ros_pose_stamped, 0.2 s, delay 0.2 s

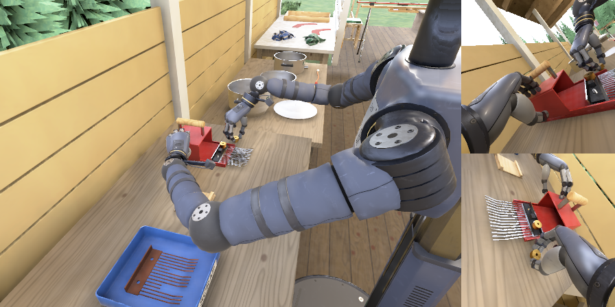R 551 -268 25, 1 2 -100, 59 81 3, 19, tips 15 29 124, 24 62 125, 7 64 125, -10 40 62, -21 40 56. L 657 -69 67, 35 -63 -69, -33 61 -72, 48, tips 15 -15 124, 21 -78 125, 4 -79 125, -13 -79 122, -28 -81 110. Base. Camera 157 630 628, 35 -74 -57, -91 -42 0
right_pose: {position: {x: 0.5509, y: -0.2679, z: 0.0249}, orientation: {x: 0.308, y: 0.951, z: 0.013, w: 0.003}}
right_gripper: {position: 0.0192}
right_thumb: {thumb_x: 0.0152, thumb_y: 0.0288, thumb_z: 0.1240}
right_index: {index_x: 0.0241, index_y: 0.0623, index_z: 0.1251}
right_middle: {middle_x: 0.0066, middle_y: 0.0637, middle_z: 0.1253}
right_ring: {ring_x: -0.0098, ring_y: 0.0405, ring_z: 0.0623}
right_little: {little_x: -0.0208, little_y: 0.0395, little_z: 0.0564}
left_pose: {position: {x: 0.6566, y: -0.0689, z: 0.0670}, orientation: {x: -0.226, y: 0.892, z: -0.379, w: 0.101}}
left_gripper: {position: 0.0483}
left_thumb: {thumb_x: 0.0151, thumb_y: -0.0152, thumb_z: 0.1244}
left_index: {index_x: 0.0211, index_y: -0.0783, index_z: 0.1254}
left_middle: {middle_x: 0.0044, middle_y: -0.0787, middle_z: 0.1255}
left_ring: {ring_x: -0.0128, ring_y: -0.0789, ring_z: 0.1217}
left_little: {little_x: -0.0278, little_y: -0.0807, little_z: 0.1097}
base: {forward: 0.0000, left: 0.0000, turn_left: 0.000}

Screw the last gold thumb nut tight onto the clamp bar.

right_pose: {position: {x: 0.5539, y: -0.2577, z: 0.0558}, orientation: {x: 0.266, y: 0.964, z: 0.013, w: 0.002}}
right_gripper: {position: 0.0044}
right_thumb: {thumb_x: 0.0152, thumb_y: 0.0355, thumb_z: 0.1220}
right_index: {index_x: 0.0235, index_y: 0.0584, index_z: 0.1238}
right_middle: {middle_x: 0.0064, middle_y: 0.0602, middle_z: 0.1236}
right_ring: {ring_x: -0.0098, ring_y: 0.0405, ring_z: 0.0593}
right_little: {little_x: -0.0208, little_y: 0.0395, little_z: 0.0544}
left_pose: {position: {x: 0.6572, y: -0.0686, z: 0.0506}, orientation: {x: -0.230, y: 0.898, z: -0.363, w: 0.093}}
left_gripper: {position: 0.0332}
left_thumb: {thumb_x: 0.0152, thumb_y: -0.0149, thumb_z: 0.1243}
left_index: {index_x: 0.0207, index_y: -0.0764, index_z: 0.1253}
left_middle: {middle_x: 0.0046, middle_y: -0.0594, middle_z: 0.1214}
left_ring: {ring_x: -0.0129, ring_y: -0.0790, ring_z: 0.1217}
left_little: {little_x: -0.0277, little_y: -0.0809, little_z: 0.1097}
base: {forward: -0.0002, left: 0.0000, turn_left: 0.000}
